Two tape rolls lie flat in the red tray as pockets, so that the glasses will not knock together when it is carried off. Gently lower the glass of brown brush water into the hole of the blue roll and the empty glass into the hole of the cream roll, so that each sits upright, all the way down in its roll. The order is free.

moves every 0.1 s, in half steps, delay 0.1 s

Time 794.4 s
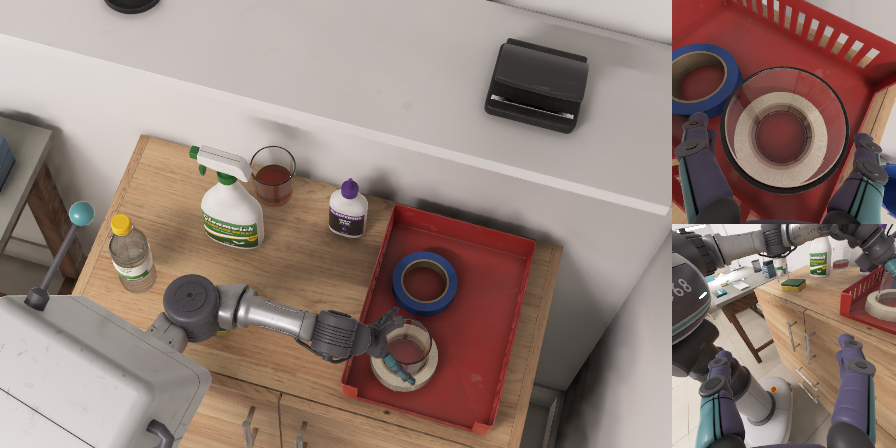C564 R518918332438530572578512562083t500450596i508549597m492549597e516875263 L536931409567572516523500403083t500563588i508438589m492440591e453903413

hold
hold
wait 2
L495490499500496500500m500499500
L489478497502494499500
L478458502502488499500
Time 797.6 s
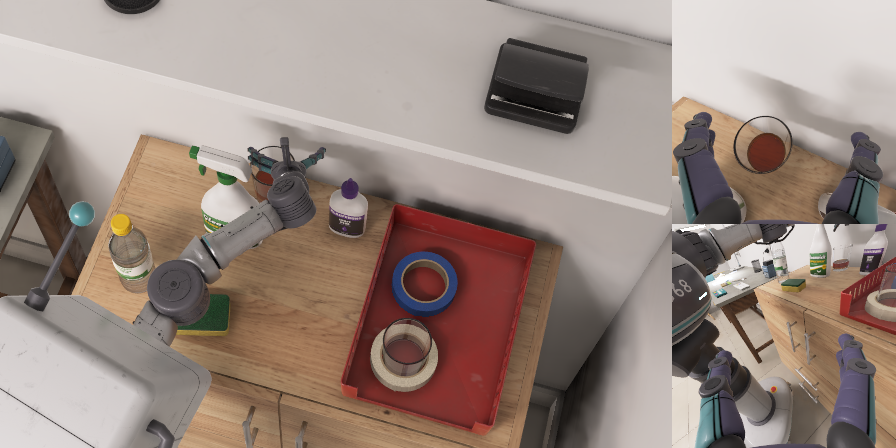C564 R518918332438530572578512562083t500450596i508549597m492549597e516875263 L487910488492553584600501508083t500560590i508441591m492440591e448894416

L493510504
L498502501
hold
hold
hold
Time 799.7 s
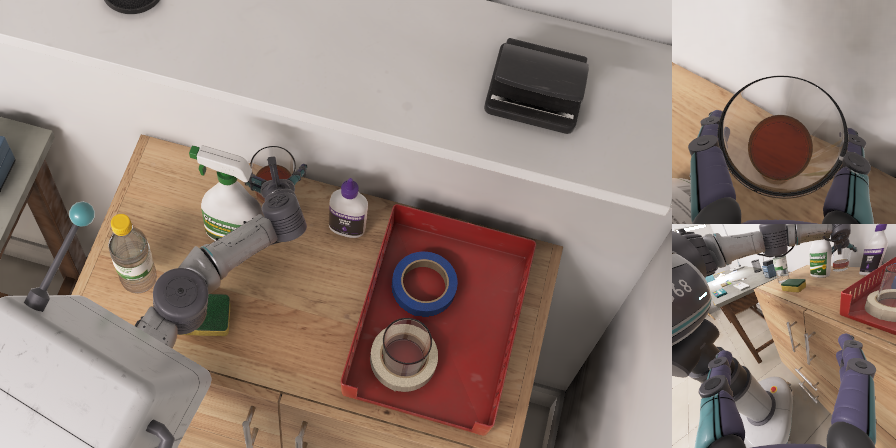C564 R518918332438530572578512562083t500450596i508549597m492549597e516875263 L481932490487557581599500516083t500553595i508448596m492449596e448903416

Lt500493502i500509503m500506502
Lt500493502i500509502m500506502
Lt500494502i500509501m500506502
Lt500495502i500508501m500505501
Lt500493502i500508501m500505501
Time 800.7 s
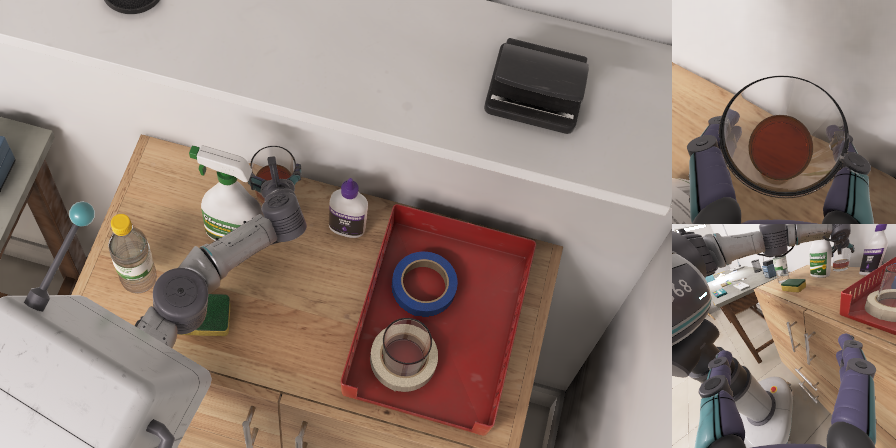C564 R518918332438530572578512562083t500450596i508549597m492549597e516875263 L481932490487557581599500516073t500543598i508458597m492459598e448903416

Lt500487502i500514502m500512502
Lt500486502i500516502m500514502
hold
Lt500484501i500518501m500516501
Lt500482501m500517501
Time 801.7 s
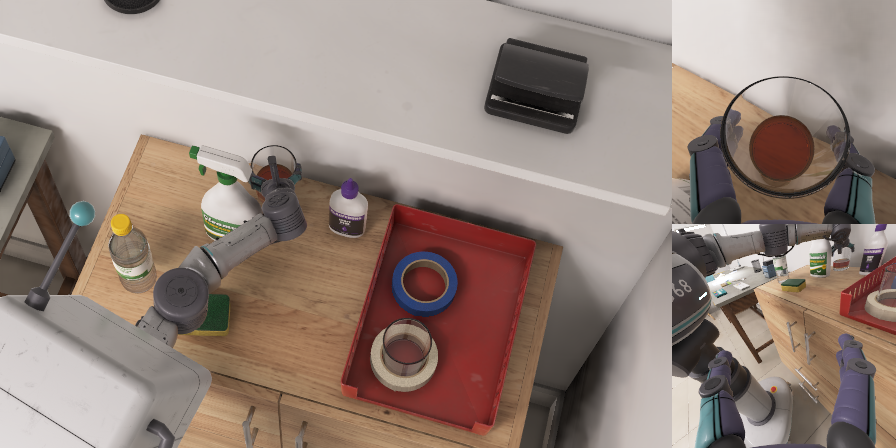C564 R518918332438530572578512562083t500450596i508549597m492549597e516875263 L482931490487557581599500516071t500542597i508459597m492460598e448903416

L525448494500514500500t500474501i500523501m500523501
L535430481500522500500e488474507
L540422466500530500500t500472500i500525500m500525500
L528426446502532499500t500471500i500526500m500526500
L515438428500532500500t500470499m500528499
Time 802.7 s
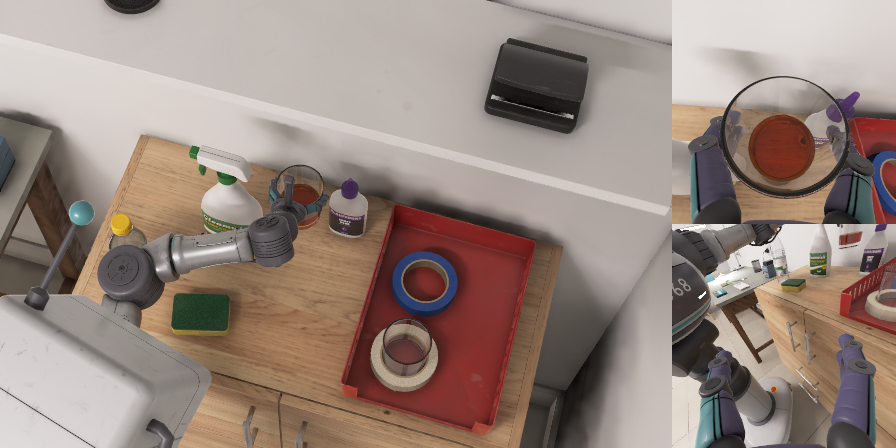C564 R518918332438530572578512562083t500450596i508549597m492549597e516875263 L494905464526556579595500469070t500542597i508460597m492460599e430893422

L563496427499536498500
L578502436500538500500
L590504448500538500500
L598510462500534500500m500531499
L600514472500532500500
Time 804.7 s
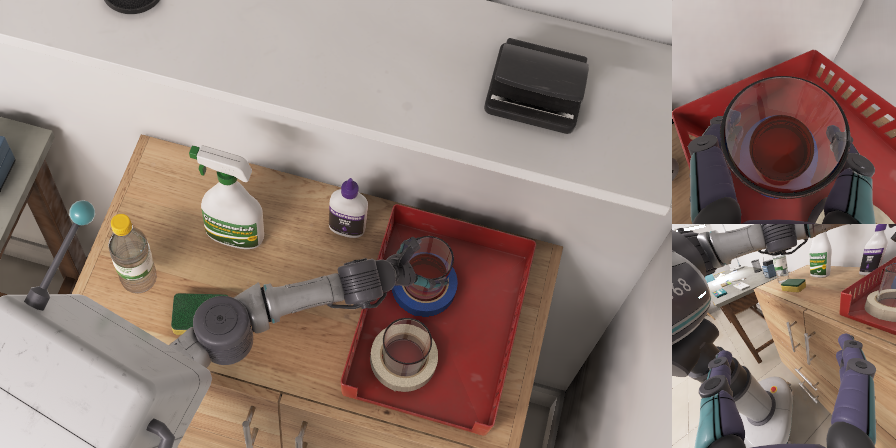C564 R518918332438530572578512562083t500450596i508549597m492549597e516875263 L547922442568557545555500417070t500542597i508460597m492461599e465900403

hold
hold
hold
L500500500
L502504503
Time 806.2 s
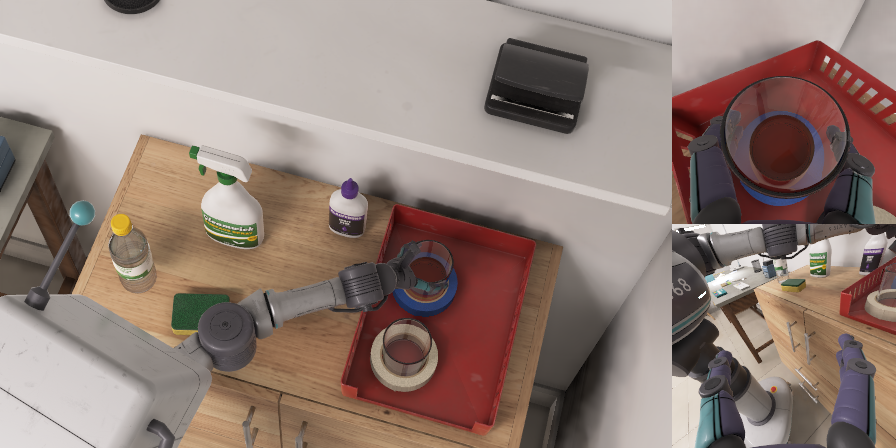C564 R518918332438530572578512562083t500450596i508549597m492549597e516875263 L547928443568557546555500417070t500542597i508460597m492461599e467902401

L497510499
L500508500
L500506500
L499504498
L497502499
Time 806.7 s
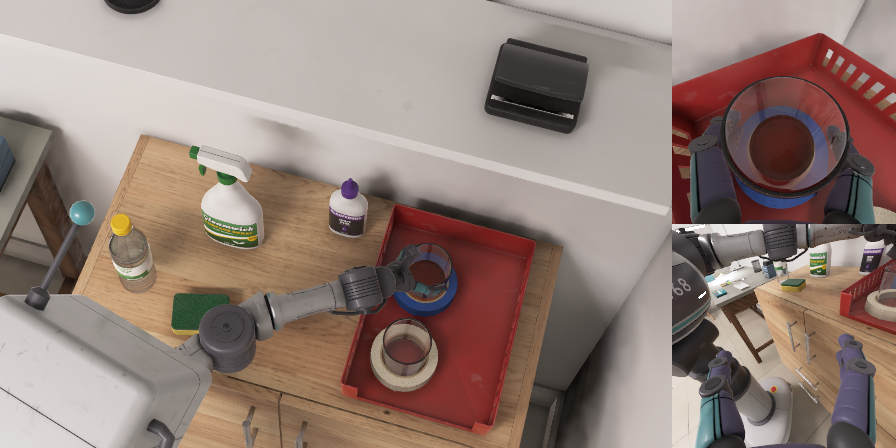C564 R518918332438530572578512562083t500450596i508549597m492549597e516875263 L547930443568557546555500417070t500542597i508460597m492461599e467904401

L500500500
L500500500
hold
hold
L498502501t500476501i500521501m500525500
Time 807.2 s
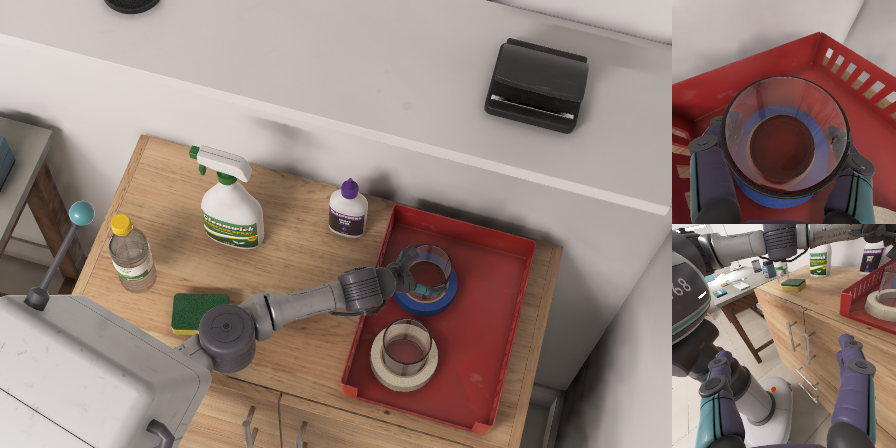C564 R518918332438530572578512562083t500450596i508549597m492549597e516875263 L547931443569557546555500417070t500542597i508460597m492461599e466904401

Lt500492501i500507501m500508501
Lt500501500i500499500m500499500
hold
L500500500i500499500m500499500
Lt500499501m500499501
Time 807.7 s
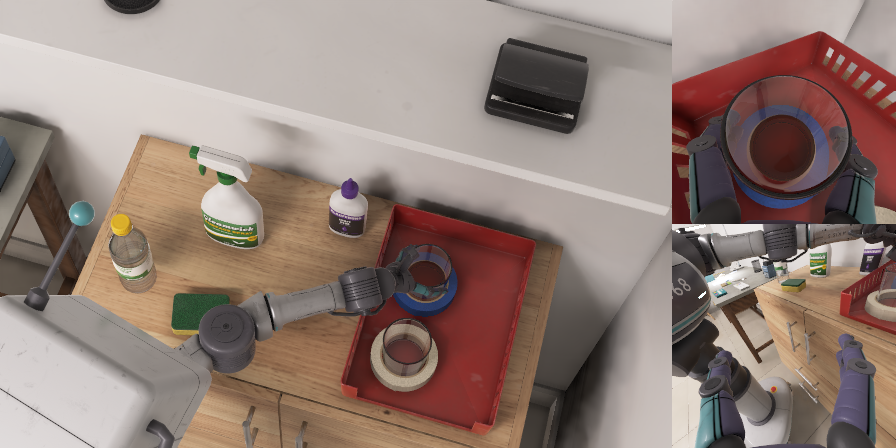C564 R518918332438530572578512562083t500450596i508549597m492549597e516875263 L547931443568557546555500417076t500545596i508458597m492459598e466904401

Lt500501501i500497501m500497501
Lt500506500i500491500m500492498
Lt500510496i500487496m500489494
Lt500513492i500486492m500486492
Lt500512491i500489492m500488493
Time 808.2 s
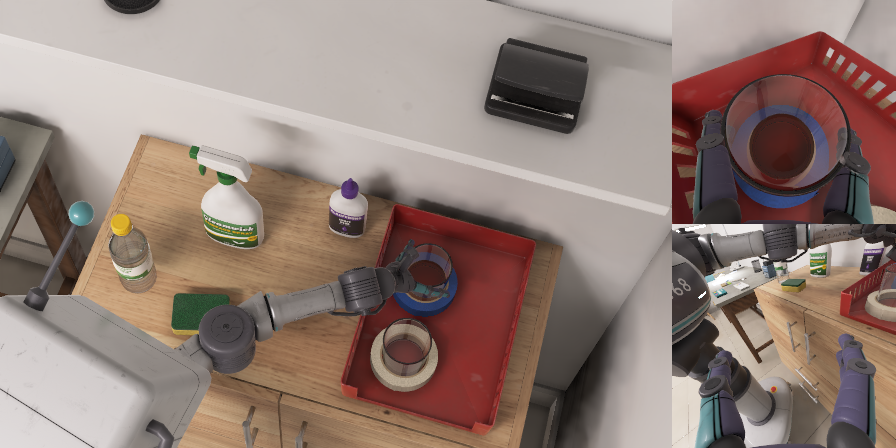C564 R517918332438530572578512562083t500450596i508549597m492549597e516875263 L547931443568557546555500417083t500554594i508444594m492450596e467904401

Lt500507495i500491493m500493496
Lt500501500i500493493
Lt500498502i500500499
Lt500497502i500502500
Li500502501
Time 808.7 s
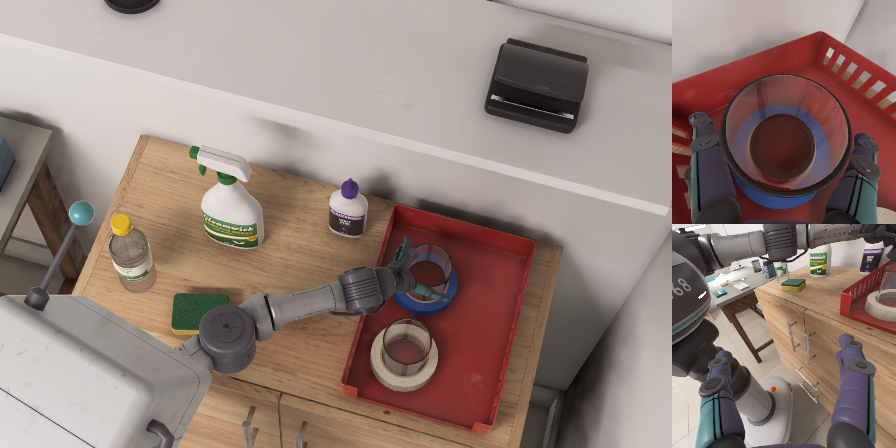C564 R518918332438530572578512562083t500450596i508549597m492549597e516875263 L547931443568557546555500417083t500561589i508439591m492441591e467904401

Li500501499
Li500499497
hold
hold
Li500498498
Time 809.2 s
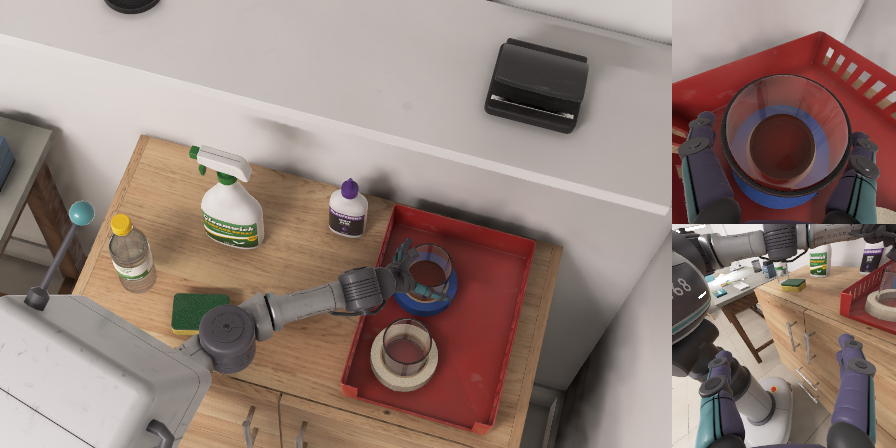C564 R518918332438530572578512562083t500450596i508549597m492549597e516875263 L547931443568557546555500417083t500560590i508442591m492441591e467904401

Li500499500
hold
L496494498
L492488495
L486478492
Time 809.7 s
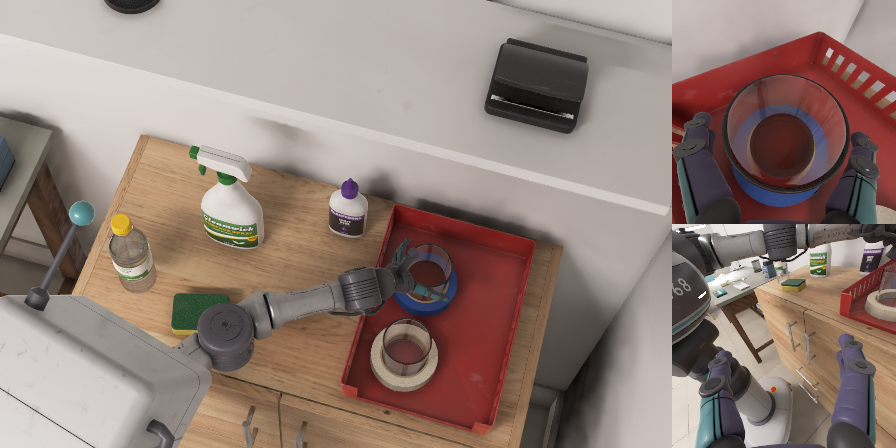C564 R518918332438530572578512562083t500450596i508549597m492549597e516875263 L547930442568557546555500417083t500560590i508440591m492441591e466904402

L481468488
L473456482e457486538
L465446477e456484539
L461440474
L461438474
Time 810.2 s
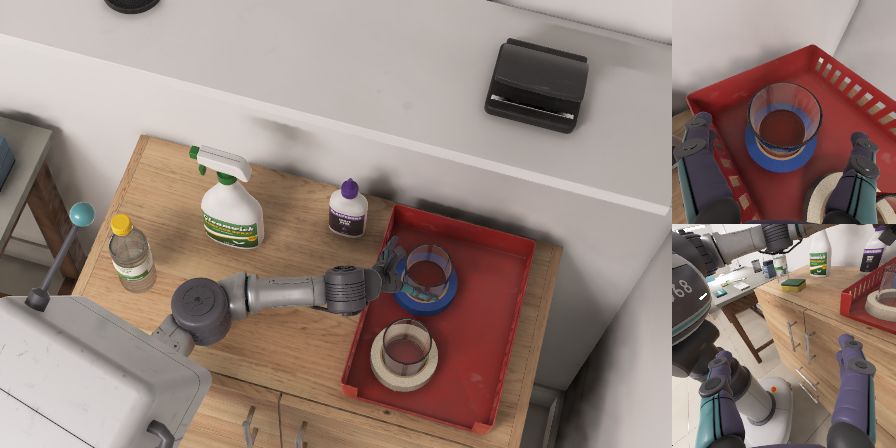C564 R518918332438530572578512562083t500450596i508549597m492549597e516875263 L540919438568557546555500417083t500560590i508441591m492441591e456900411

L468448477
L475456482
L483470487
L489482493
hold
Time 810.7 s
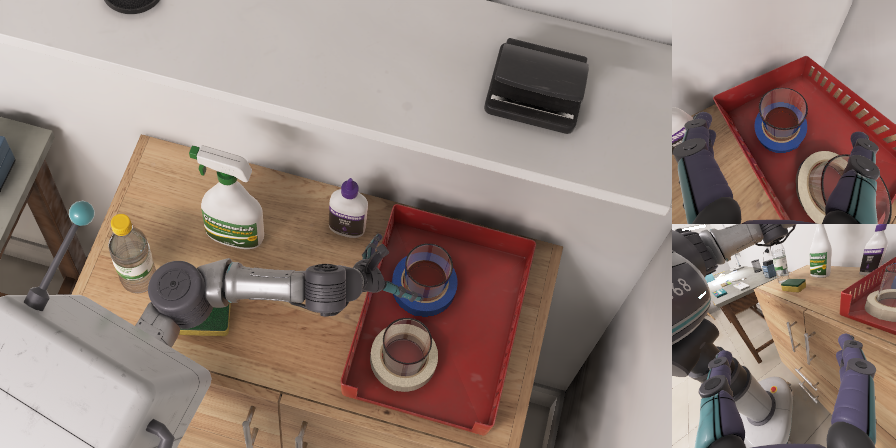C564 R518918332438530572578512562083t500450596i508549597m492549597e516875263 L533908433568557546555500417083t500560590i508441591m492441591e449894415

L499498498
hold
hold
hold
hold
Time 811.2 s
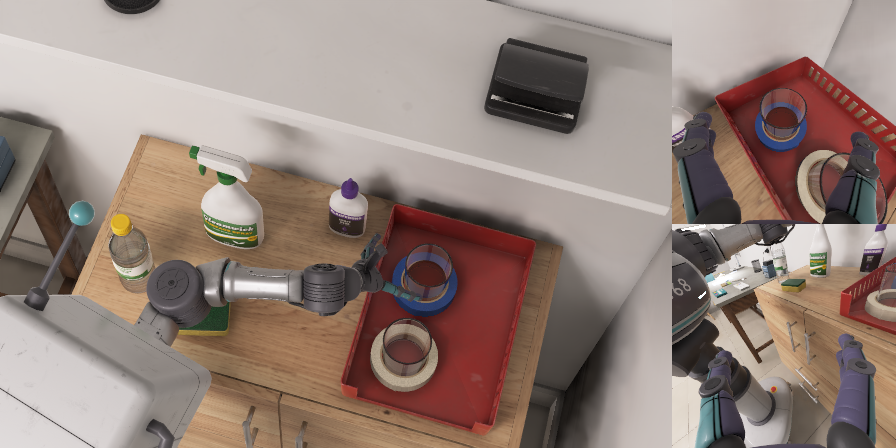C564 R518918332438530572578512562083t500450596i508549597m492549597e516875263 L532908433568557545555500417083t500560590i508441591m492441591e448894416

hold
L500500500
hold
hold
L500500500
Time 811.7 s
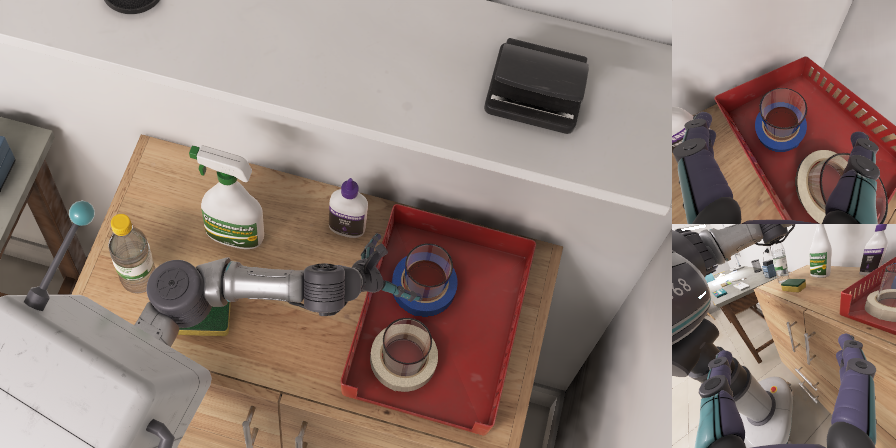C564 R518918332438530572578512562083t500450596i508549597m492549597e516875263 L533908433568557545555500417083t500560590i508441591m492441591e449894415

hold
hold
hold
hold
hold
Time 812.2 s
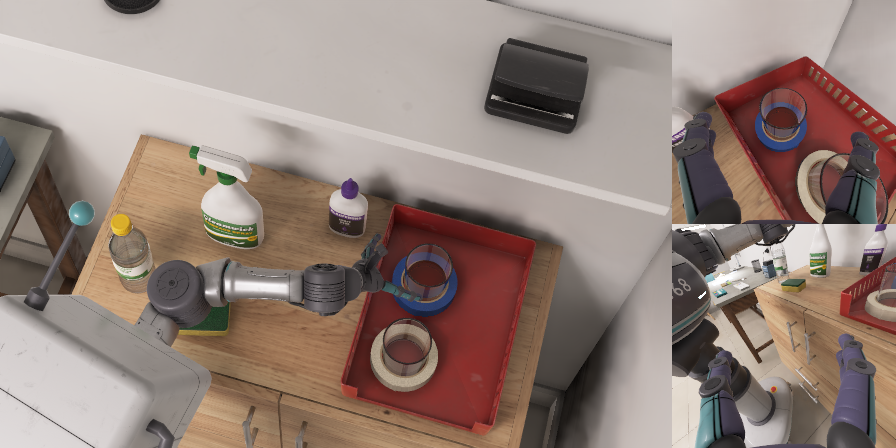C564 R518918332438530572578512562083t500450596i508549597m492549597e516875263 L533908433568557545555500417083t500560590i508441591m492441591e449894415

hold
hold
hold
hold
hold
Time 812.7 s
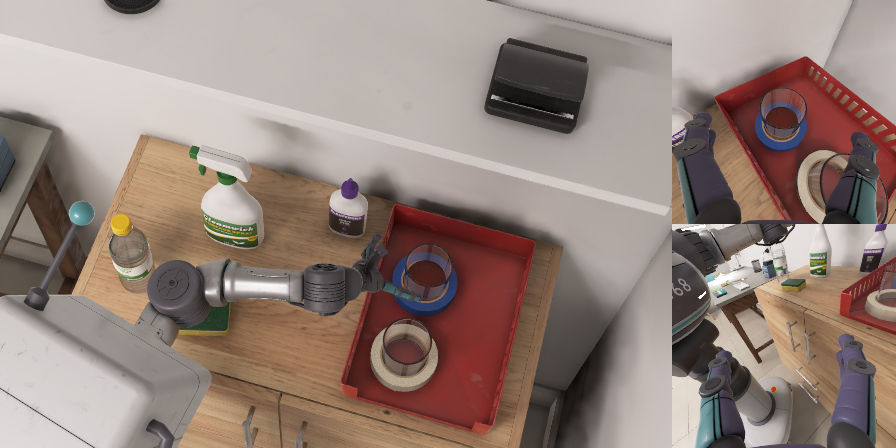C564 R518918332438530572578512562083t500450596i508549597m492549597e516875263 L533908433568557545555500417083t500560590i508441591m492441591e449894415

hold
hold
hold
hold
hold
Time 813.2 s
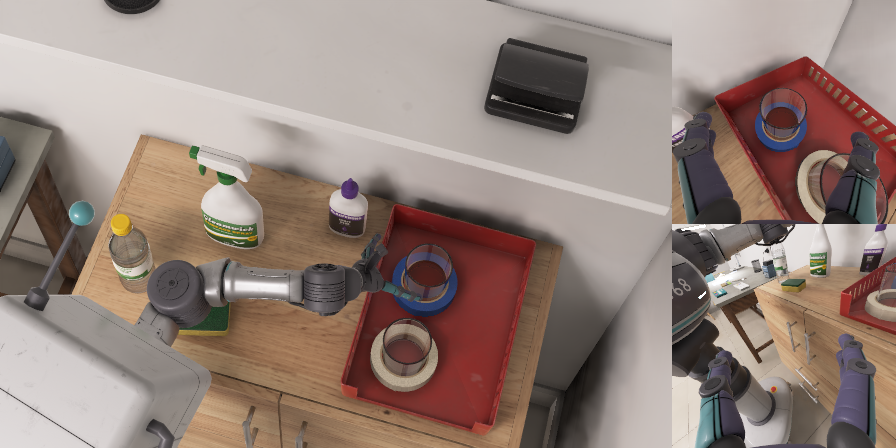C564 R518918332438530572578512562083t500450596i508549597m492549597e516875263 L533908433568557545555500417083t500560590i508441591m492441591e449894415

done
